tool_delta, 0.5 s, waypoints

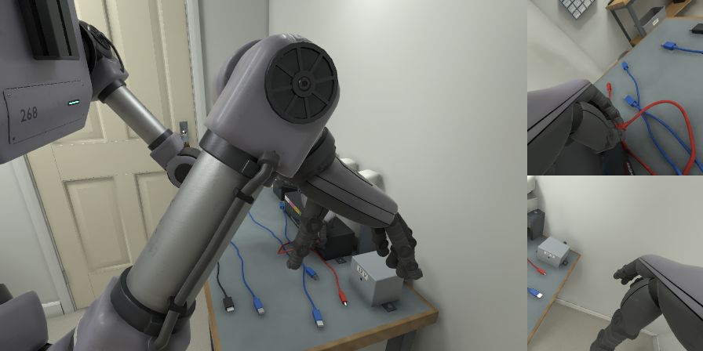R 96 218 282, 0 100 0, 99 0 12, 96, tips 15 -12 123, 26 105 124, 5 106 125, -16 106 122, -40 102 103. L 138 460 660, 5 100 0, -26 1 96, 4, tips 16 -37 124, 21 -56 126, 5 -56 125, -12 -43 56, -28 -40 50. Base. Camera 514, 0 37 93, 100 0 0

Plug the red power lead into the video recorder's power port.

R500501499500500500500 L490503498500499500496t505464481i498523488m500518490r500500500l500500500 B500500500
